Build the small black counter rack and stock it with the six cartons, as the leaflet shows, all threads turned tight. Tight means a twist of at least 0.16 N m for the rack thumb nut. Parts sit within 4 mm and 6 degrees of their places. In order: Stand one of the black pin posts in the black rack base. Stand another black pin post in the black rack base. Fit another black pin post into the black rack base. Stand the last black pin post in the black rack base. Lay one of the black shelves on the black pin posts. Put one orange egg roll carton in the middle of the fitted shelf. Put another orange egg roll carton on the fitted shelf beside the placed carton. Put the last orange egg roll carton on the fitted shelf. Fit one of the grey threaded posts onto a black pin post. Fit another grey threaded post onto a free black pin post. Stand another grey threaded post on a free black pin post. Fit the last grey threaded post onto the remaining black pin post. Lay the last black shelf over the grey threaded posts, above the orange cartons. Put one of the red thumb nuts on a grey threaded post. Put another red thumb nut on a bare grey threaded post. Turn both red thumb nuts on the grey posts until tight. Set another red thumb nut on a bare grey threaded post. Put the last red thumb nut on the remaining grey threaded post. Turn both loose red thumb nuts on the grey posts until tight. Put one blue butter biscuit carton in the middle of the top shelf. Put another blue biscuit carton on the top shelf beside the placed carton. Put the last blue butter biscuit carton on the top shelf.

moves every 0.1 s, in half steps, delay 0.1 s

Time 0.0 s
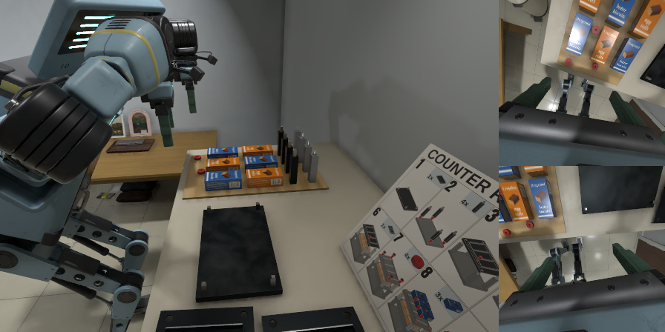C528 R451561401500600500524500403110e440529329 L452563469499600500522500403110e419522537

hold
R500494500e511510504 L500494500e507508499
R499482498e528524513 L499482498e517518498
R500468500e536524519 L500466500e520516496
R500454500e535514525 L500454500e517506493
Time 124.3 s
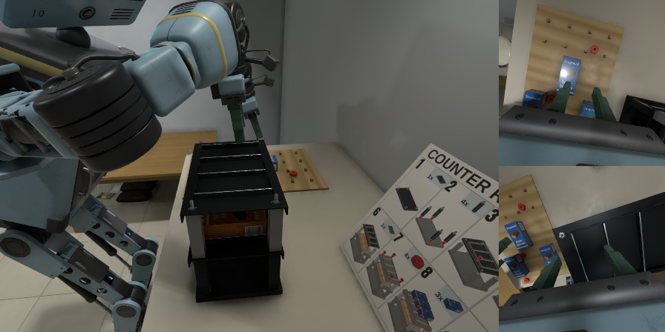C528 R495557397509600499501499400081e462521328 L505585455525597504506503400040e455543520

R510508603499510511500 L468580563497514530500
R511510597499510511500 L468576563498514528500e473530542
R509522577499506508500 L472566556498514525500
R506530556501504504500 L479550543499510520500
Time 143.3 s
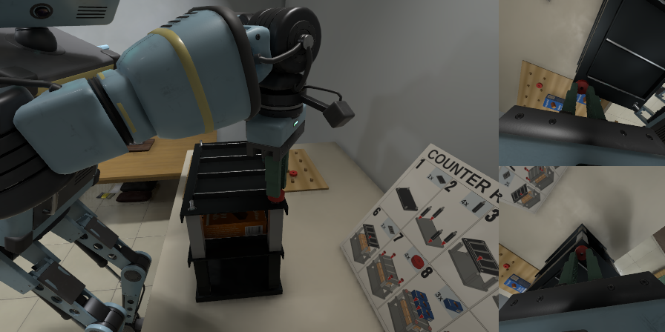C528 R510561340499600500474500403017e444524305 L504560400499600501410500457017e462520462

R500500500499402498500 L500502500500412500500
R500502500499400498500e499498498 L500508500500440500500e498498504
R500502500500400500500 L500512500
R500500500500402500500 L500510500500526500500
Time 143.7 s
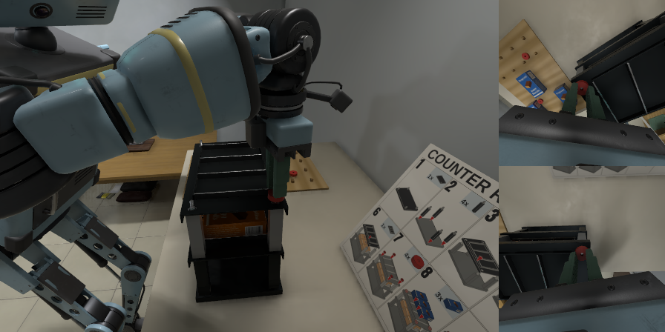C528 R510561340499600500548500412017e444523305 L504561400499600500437500423017e462520462

R500504500500406500500 L500510500500564500500
R503506500500436500500 L501510502500582500500
R502512499 L501510502501588502500
R500510500500532500500e496498495 L500510500501590502500e502504499
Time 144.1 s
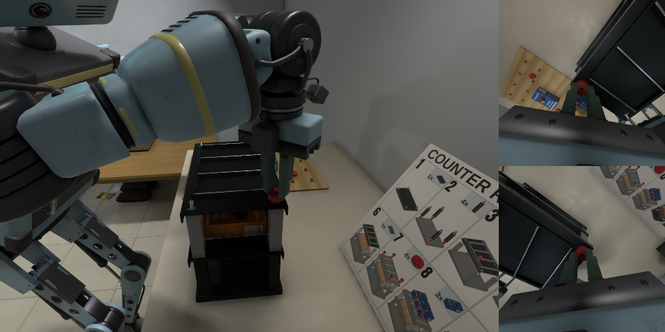C528 R510561340499600500582501443017e444525305 L504561400499600500406500467017e462521462

R500510500500580500500e497498497 L500510500500588500500e504502502
R502510499501604502500e499502498 L500510500500588500500e504504502
R502510499501610502500e500502500 L503510500501588502500e503506497
R502510499501610502500e500502500 L503510500501588502500e501506502
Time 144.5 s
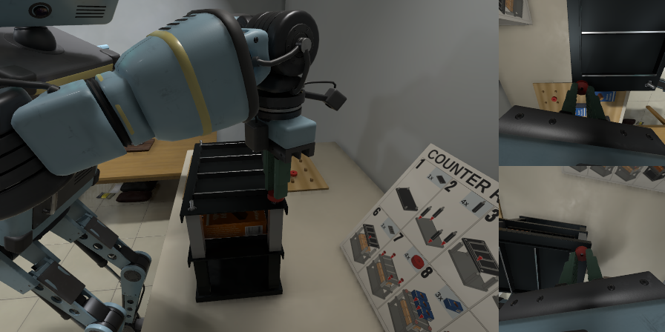C528 R510562340500600500528500404017e444524305 L504561400500600500405500531017e462521462

R502512499501610502500e500502500 L500510500501588502500e503508500
R502510499501610502500 L500510500501588502500e502506499
R502510499501610502500 L502510499501588502500e498506501
R502510499501610502500 L502510499500588500500e501506502
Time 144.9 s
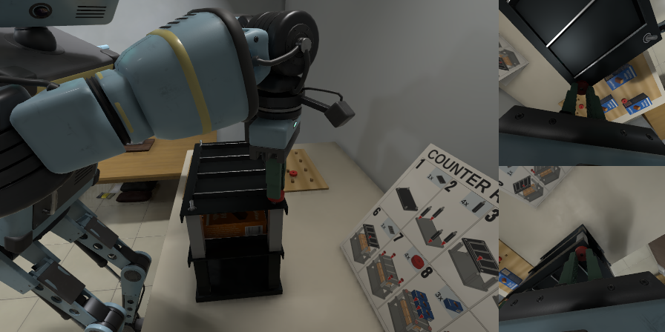C528 R510562340500600499449499414017e444523305 L504561400499600500444500583017e462522462

R502510499501610502500 L500510500500588500500e503508503
R502510499501610502500 L500510500501588502500e502506499
R502510499501610502500 L502512499501588502500
R502510499501610502500 L502512499501588502500
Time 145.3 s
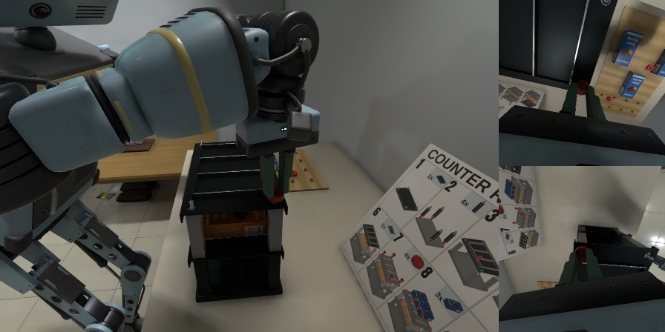C528 R510562340499600500402499479017e444523305 L504561400500600500506500600017e462522462

R502510499501610502500 L500510500501588502500
R502510499501610502500e502500499 L500510500501588502500
R502510499500606503500e499498498 L502512499500586500500e501504502
R502510499500572503500 L502512499500558500500e501502502
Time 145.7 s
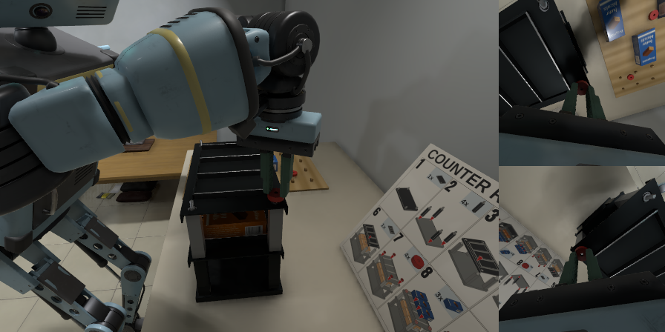C528 R510562340499600500417499556017e444523305 L504561400500600500565500576017e463523462

R502510499500530500500 L503512500501524502500e500504500
Le500506500
hold
L500510500
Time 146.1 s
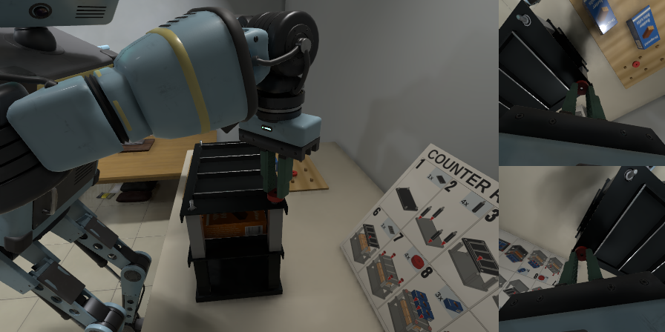C528 R510562340500600500425500566017e444523305 L504561400500600500572500569017e463523462

R502504499500490503500 L500504500500490500500
R502498499500472500500 L502498499500472500500
R502496499500442500500 L502496499500442500500
R500496500500412500500 L500496500500412500500e499494498
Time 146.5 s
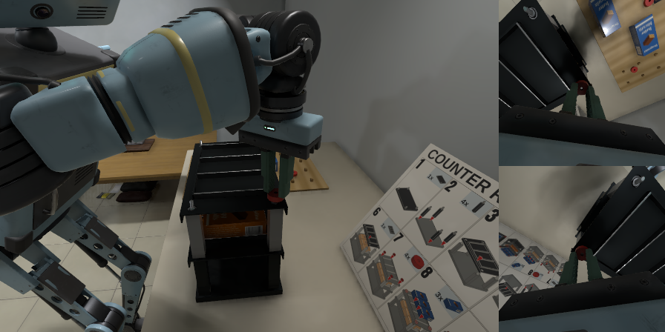C528 R510561340499600500411499546017e444523305 L504560400500600500554500584017e463523462

R498498501500398500500 L498500501500398500500
R500500500500396500500 L500500500500396500500
R500504500500396500500e499498498 L500502500500396500500e498496501
R500502500502396499500 L500502500500396500500
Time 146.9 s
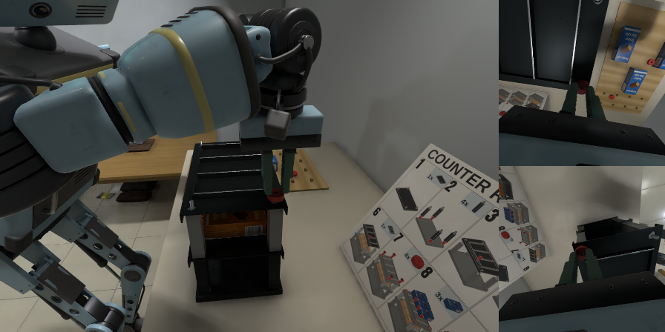C528 R510561340499600500405499470017e444523305 L504560400500600501478499598017e462522462

R500500500500396497500 L500500500500396500500
R500500500499394498500 L500500500500396500500
R500502500500396500500e501498502 L500500500500396500500e498494501
R500502500500396500500 L500502500500394500500
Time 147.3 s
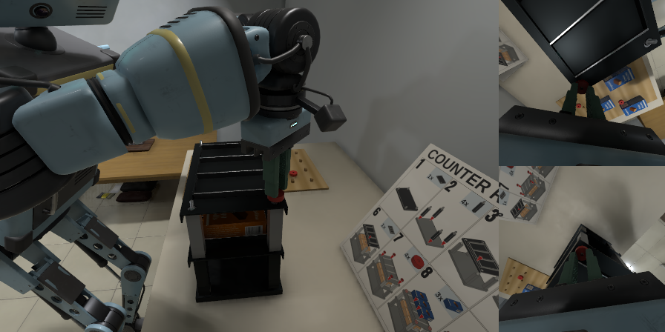C528 R510561340499600500455500410017e444523305 L504560400499600501415499552017e462521462

R500500500499396498500 L500500500500394500500
R500500500499396498500 L500500500500396500500e498496501
R500500500500394500500 L500500500500396500500
R500500500500394500500e501500502 L500500500500396500500
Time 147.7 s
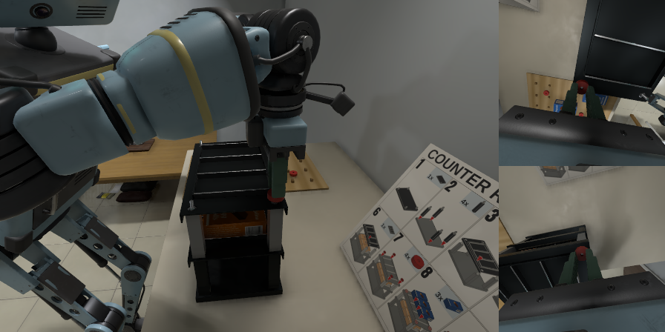C528 R510561340499600500533500406017e444524305 L504560400499600500403499475017e462520462

R500502500500396500500 L500502500500396500500
R500500500499396498500 L500500500500396500500e498494501
R500500500499394498500 L500500500500394500500
R500500500500396500500e497496500 L500500500500394500500
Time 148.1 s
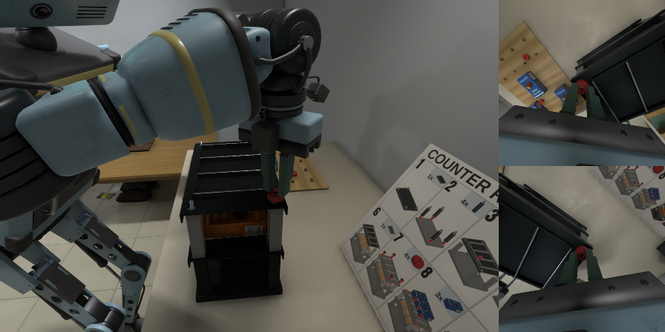C528 R510561340499600500591500459017e444524305 L504560400499600500451500413017e462520462

R500502500500396500500 L500504500500396500500
R500500500499396498500 L500502500500396500500e498490501
R500502500499396498500 L500502500500396500500
R500498500500394500500e501500502 L500498500500396500500
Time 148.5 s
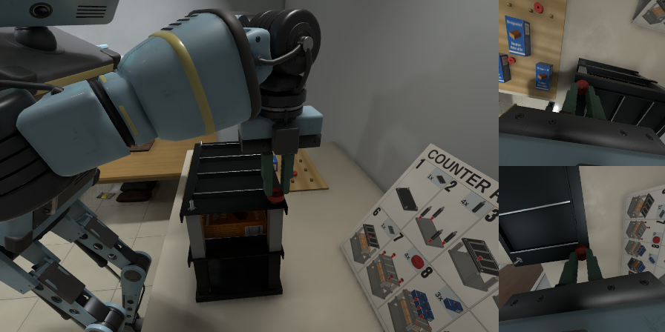C528 R510561340499600499593501536017e444525305 L504561400499600501528501404017e462518462

R500500500500394500500 L500498500500396500500
R500502500502396499500 L500500500500396500500
R500500500502396499500e499498498 L500500500502394499500e498492501
R500500500499396498500 L500500500502394499500
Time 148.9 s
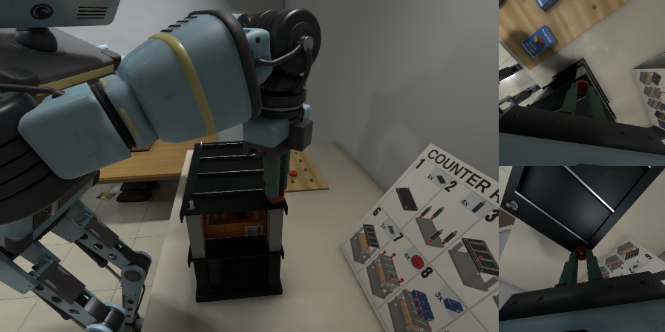C528 R510561340499600500539500592017e444525305 L504560400499600501588501453017e462518462

R500500500499394498500 L500500500499396498500
R500504500500398500500e500500500 L500504500500398500500e498494501
R503506500500432500500 L500506500500432500500
R500512500500476500500 L500510500
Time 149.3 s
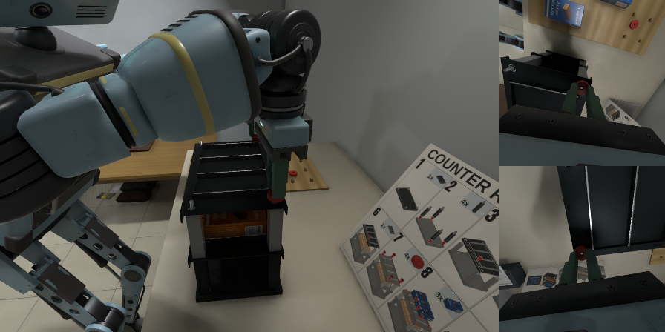C528 R510561340499600500471500596017e444525305 L504561400499600501598501520017e461516463

R500512500500532500500 L500510500500532500500
R500510500501580502500 L503510500500580500500
R500510500501604502500 L503510500501604502500
R500510500500610503500e499500498 L501510502501610502500e503508500
